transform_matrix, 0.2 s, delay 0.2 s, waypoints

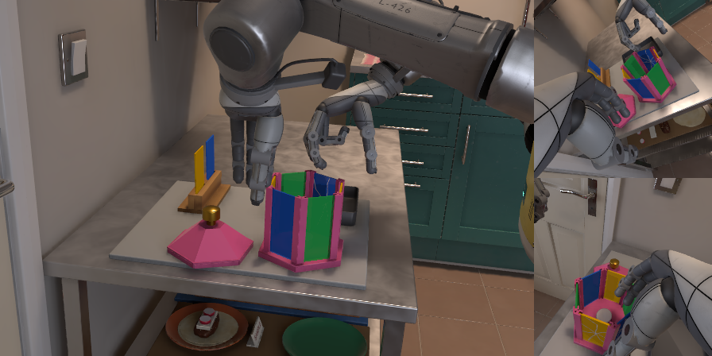R 469 217 164, -1 40 -92, 99 11 3, 67, tips 9 -10 133, 26 76 136, 7 72 135, -11 43 71. L 522 477 208, 1 0 -100, -29 96 0, 42, tips 14 -22 134, 25 -80 135, 6 -80 135, -11 -80 131. Base. Camera 321 1158 477, 25 -90 -34, -96 -28 4
right matrix: -0.110 0.994 -0.013 0.469 0.912 0.106 0.395 0.217 0.394 0.031 -0.918 0.164; gripper: 0.067; thumb: 0.009 -0.010 0.133; index: 0.026 0.076 0.136; middle: 0.007 0.072 0.135; ring: -0.011 0.043 0.071
left matrix: -0.957 -0.291 0.011 0.522 -0.291 0.957 0.001 0.477 -0.010 -0.002 -1.000 0.208; gripper: 0.042; thumb: 0.014 -0.022 0.134; index: 0.025 -0.080 0.135; middle: 0.006 -0.080 0.135; ring: -0.011 -0.080 0.131
base: 0.000 0.000 0.000

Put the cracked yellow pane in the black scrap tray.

right matrix: -0.115 0.993 0.033 0.457 0.986 0.110 0.122 0.240 0.117 0.046 -0.992 0.164; gripper: 0.058; thumb: 0.009 -0.004 0.134; index: 0.026 0.069 0.136; middle: 0.007 0.068 0.135; ring: -0.010 0.043 0.071
left matrix: -0.965 -0.262 0.002 0.513 -0.262 0.965 0.005 0.488 -0.004 0.004 -1.000 0.212; index: 0.025 -0.080 0.136
base: 0.000 0.000 -0.001
